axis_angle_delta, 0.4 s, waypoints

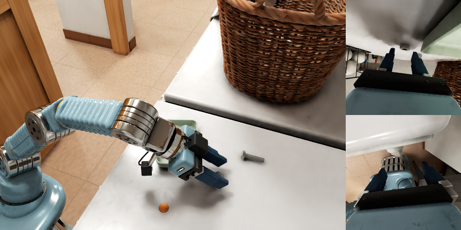R 425 -203 863, 0 0 -100, 0 -100 0, 94. L 735 219 948, 72 24 -65, -31 95 0, 46. Camera 786 -151 1489, -28 65 -71, 92 38 -1

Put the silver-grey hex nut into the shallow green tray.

right position: 0.0 0.0 0.0; rotation: -0.19 -0.98 -0.02 0.1
left position: 0.3 0.1 -1.2; rotation: -0.72 -0.60 -0.35 0.1
